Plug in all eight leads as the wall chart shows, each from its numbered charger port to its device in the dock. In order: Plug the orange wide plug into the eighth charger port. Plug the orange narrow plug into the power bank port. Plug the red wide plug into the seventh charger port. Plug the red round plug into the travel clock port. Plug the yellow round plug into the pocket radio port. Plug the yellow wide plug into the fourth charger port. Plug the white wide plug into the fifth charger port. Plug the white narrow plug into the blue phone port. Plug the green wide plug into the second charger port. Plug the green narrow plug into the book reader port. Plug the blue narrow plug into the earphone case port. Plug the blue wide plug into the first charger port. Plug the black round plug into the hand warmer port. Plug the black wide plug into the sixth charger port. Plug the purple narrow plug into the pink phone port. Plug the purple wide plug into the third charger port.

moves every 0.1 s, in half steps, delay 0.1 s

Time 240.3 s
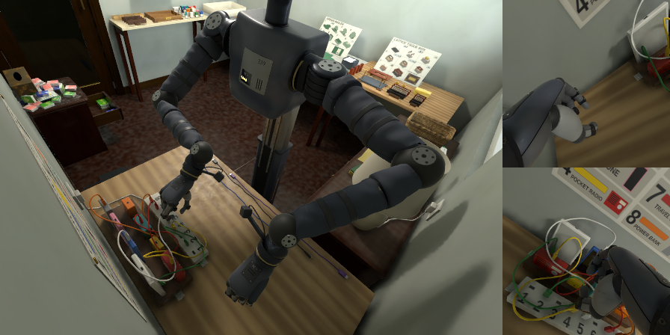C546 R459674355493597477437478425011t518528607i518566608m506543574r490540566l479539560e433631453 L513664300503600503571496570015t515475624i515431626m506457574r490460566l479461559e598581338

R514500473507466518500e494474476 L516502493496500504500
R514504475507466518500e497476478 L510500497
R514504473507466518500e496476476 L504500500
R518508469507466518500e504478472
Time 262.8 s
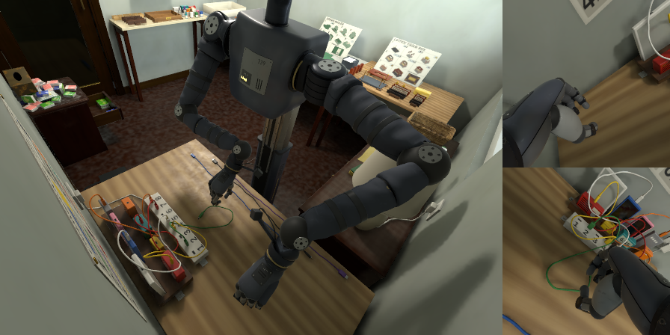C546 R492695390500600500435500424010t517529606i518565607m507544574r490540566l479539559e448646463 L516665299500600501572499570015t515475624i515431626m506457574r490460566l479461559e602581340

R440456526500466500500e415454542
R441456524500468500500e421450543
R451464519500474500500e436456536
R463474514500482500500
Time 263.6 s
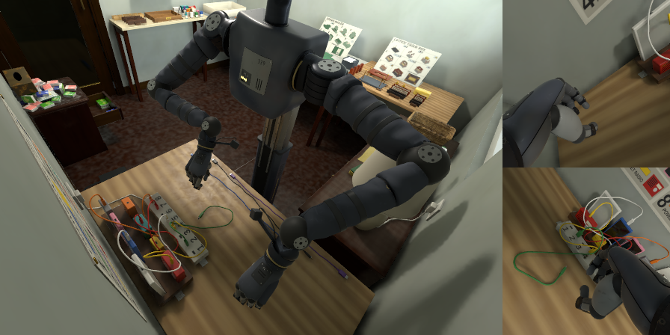C546 R474682397500600499464499407010t517529606i518565607m507544574r490540566l479539559e423632476 L516665299500600501572499570015t515475624i515431626m506457574r490460566l479461559e602581340

hold
Lt500502500i500498500
Lt499511502i499487502
Lt500524502i500476501
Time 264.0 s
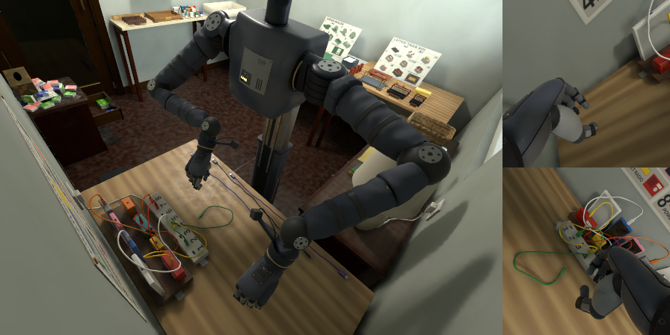C546 R474682397500600500464500407010t517529606i518565607m507544574r490540566l479539559e423632476 L516665299500600501572499570017t515476624i515430626m506457574r490460566l479461559e602581340

Lt500531499i500473498
Lt501526497i501477496
Lt500515497
hold
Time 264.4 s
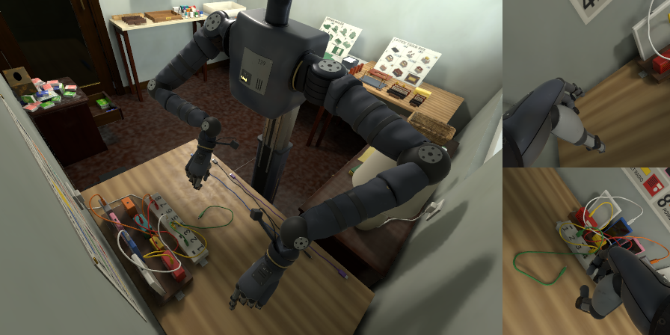C546 R474682397500600500464500407010t517529606i518565607m507544574r490540566l479539559e423632476 L516665299500600501572499570067t515509624i515397625m506457574r490460566l479461559e602581340

hold
hold
Ri500500501
Rt501497505i499505507
Rt500485515i497518516
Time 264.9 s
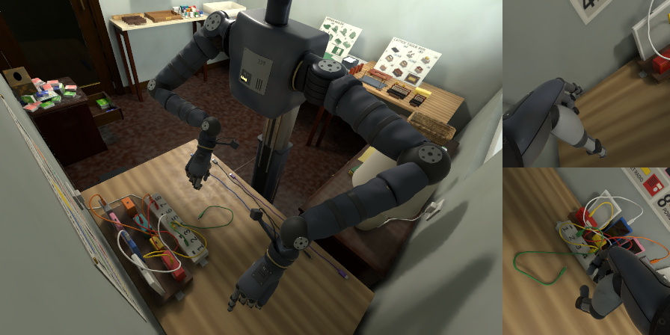C546 R474682397500600500464500407010t517529606i517565608m507544574r490540566l479539559e423632476 L516665299500600501572499570071t515512623i515395624m506457574r490460566l479461559e602581340

Rt500471517i497532515
Rt498467511i499530508
Rt498475502
Rt498487499i501508499
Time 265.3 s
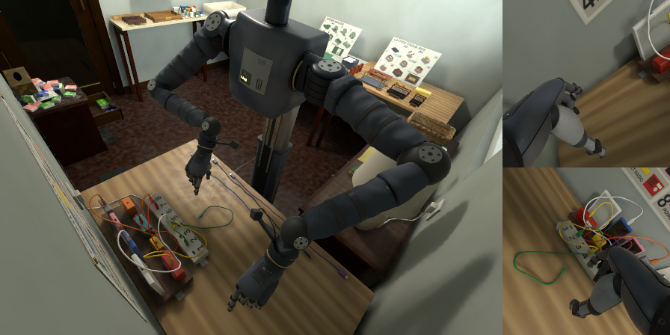C546 R474682397500600500464500407054t517501625i514597625m507544574r490540566l479539559e423632476 L516665299500600501572499570072t515512623i515395624m506457574r490460566l479461559e602581340

hold
hold
hold
R498490500499504492500t500512501i500493501 L487506521500510500500t500488502i500512502
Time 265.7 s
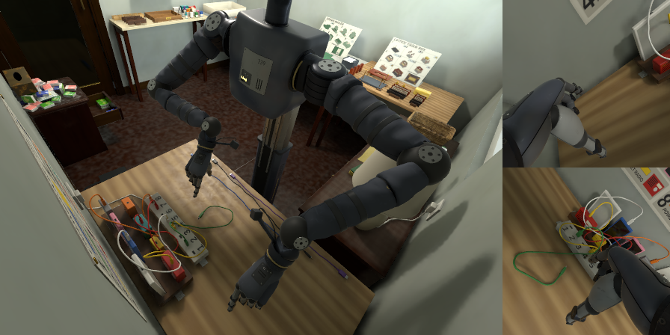C546 R474682397500600500464500407070t515488623i515604624m507544574r490540566l479539559e423632476 L516665299500600501572499570072t515512623i515395624m506457574r490460566l479461559e602581340

R496480498497510482500t500516501i500488501 L473512544500522500500t500483500i500516500
R492472499494514474500t500514500i500489500 L462516563500532500500t500486498i500514496
R490468501494518470500t500512500i500494499 L457518571500536500500t500490493i500512488
R490466499492520470500t500514500i500492499 L457518575500538500500t501489486i501512484e473504488
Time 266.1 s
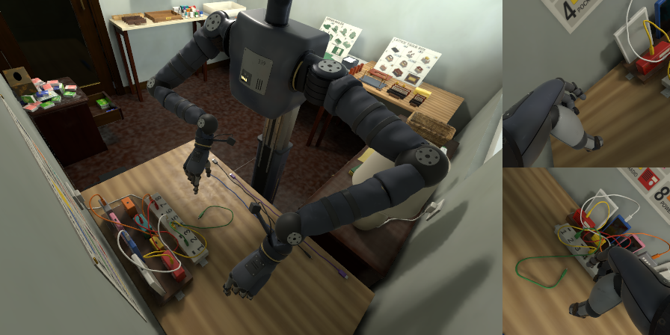C546 R474678397511599497459502409049t515503624i515591626m507544574r490540566l479539559e422631479 L512667306500600501581499559047t515497623i515411624m506457574r490460566l479461559e600582339

R492466497492520470500t500514500i500489500 L455518575500538500500t501490486i501510488e469502486
R492468499494518470500t500512500i500489500 L455518573500538500500t501489489i501510494e463502484
R492466499494518468500t500509500i500488500 L457520573502538500500t501489495i501509499
R492466499492520468500t500507500i500488500 L457520573500538500500t501489499i501505500
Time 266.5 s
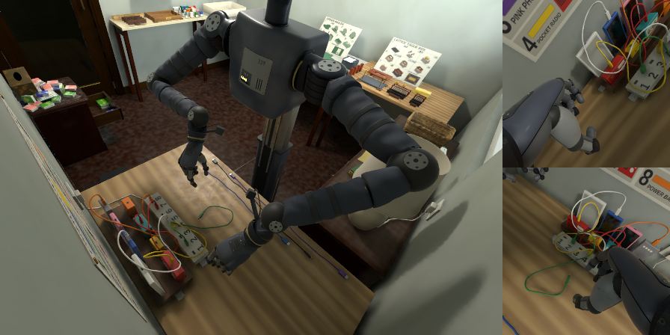C546 R473671396531594490447508416028t515519624i515580626m507544574r490540566l479539559e420630485 L502671322501600500594499535027t517483608i516426608m506457574r490460566l479461559e594583336

R492468499492520470500t500501499i500495499m500500499r500500499 L457520575500538500500t501491500i501505500
R494468500494518470500t499500500i500497500m499500500r499500500e494492526 L455518575500540500500t499500500i500502499
R492468499494518468500t500501500i500497500r499500500 L455518573500538500500t500500498i501508497m500500498r500500498l500500499
R492468499494520468500t500505499i500493499m500500499r500500499l500500499 L457520573502538500500t500500499i500502500m500500501r500499500l500501500
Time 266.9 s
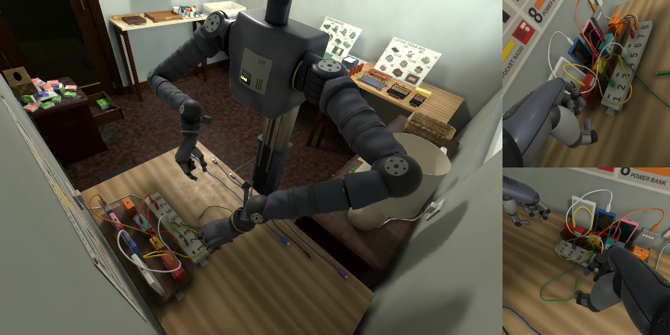C546 R472663395550584480438518423018t515524624i515570625m506544574r490540566l479539559e419629492 L492675337501600500600499507012t517472607i518433607m506457574r490460566l479461559e584585333

R494468498494520468500t500501500i500499500m500500501r501500500l500499500 L457524573502538500500t501497500m500500501r500500501
R494468498492520470500t500504499i500496499m500500499r500500499l500500499 L457530571500536502500t500496500i500503500m500499500r500500501e421508493
R494468498492520470500t500499501i500502501m500500501r500500501l500500501 L459542571500530502500t501491497i502509496m500500497r500500497l500499498
R494470500492520468500t500502500i500497500r500501500 L460558569500524500500t500499500i500501500m500499500r500500499l500499500
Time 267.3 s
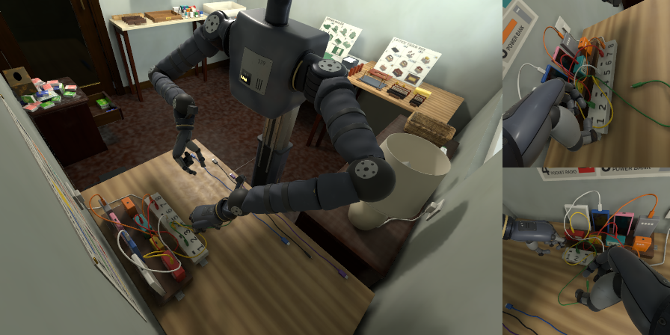C546 R471656394564570467433529432013t515527624i515566625m506543574r490540566l478539559e419629497 L483680353501600500598499479009t517471606i518436607m506457574r490460566l479461559e569586330

R494470500494518468500t500498501i500502501r500500501 L462574567500520500500t500502501i499496502m500500502r500500501
R496470498494518472500 L462580563500518500500m500500502
R496474498494516474500 L464578558500516500500t500502501
R496482500495512480500 L471562548500512502500i500499500
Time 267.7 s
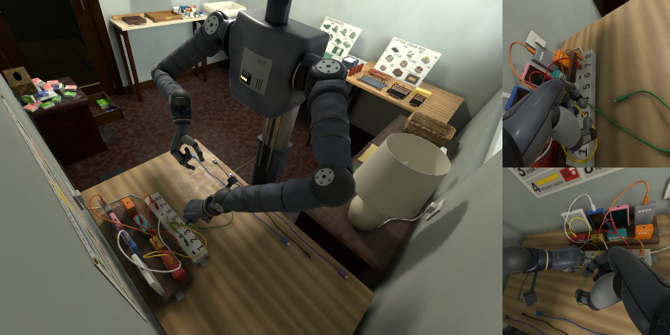C546 R470649394572553455432541440014t515526624i516567626m506543574r490540566l478539560e420629503 L474695367501600500593499464008t518470606i518437607m506456574r490460566l478461559e553597333

R498488500497508486500 L480544535500510502500
R502492500498504494500 L489522519
hold
hold
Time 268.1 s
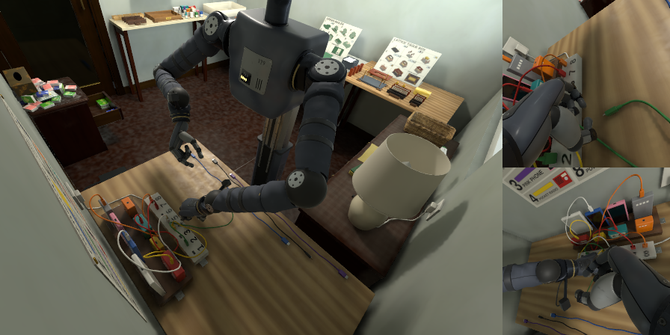C546 R469646393574544449433547443015t515526625i516567626m506543574r490540566l478539560e421630505 L469705375501600500590499457009t518470606i518436608m506456574r490460566l478460559e543604337

hold
L515516515500502500500
L526532528500504502500
R500500500 L522540525
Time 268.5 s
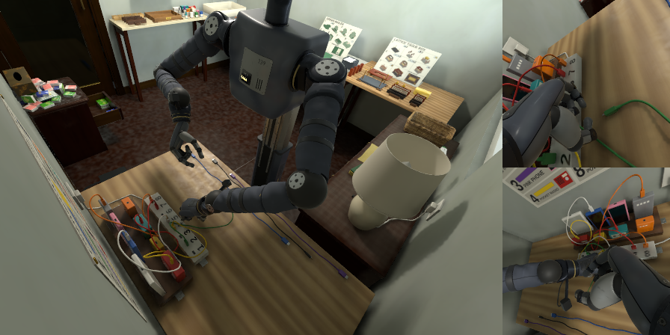C546 R470646393574544449433547443015t515526625i516567626m506543574r490540566l478539560e421630505 L470706376501600500590499456009t518470606i518436608m506456574r490460566l478460559e545606337

L509538511
L502532504
L500526500
hold
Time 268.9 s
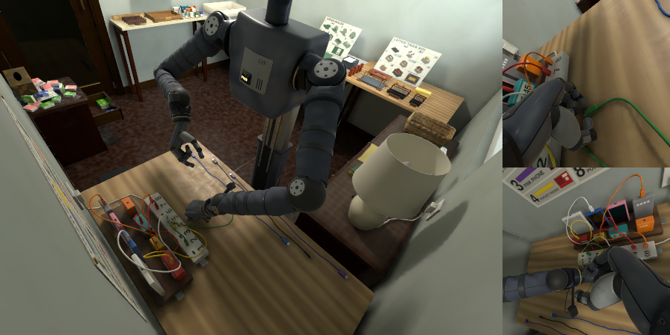C546 R470646393574544449433547443015t515526625i516567626m506543574r490540566l478539560e421630505 L473714379500600500589500455009t518470606i518436608m506456574r490460566l478460559e547613340

L500504500
hold
hold
Lt500496500i500503501
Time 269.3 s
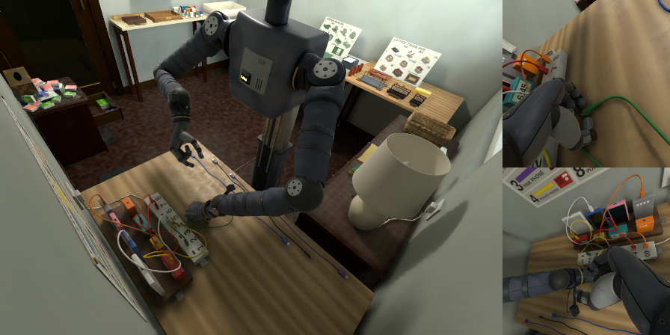C546 R470646393574544449433547443015t515526625i516567626m506543574r490540566l478539560e421630505 L473716379500600500589500455009t518470606i518436607m506456574r490460566l478460559e546614341

Lt500495500i500504501
Li501505500
Li501505500
Lt500499500i501505500
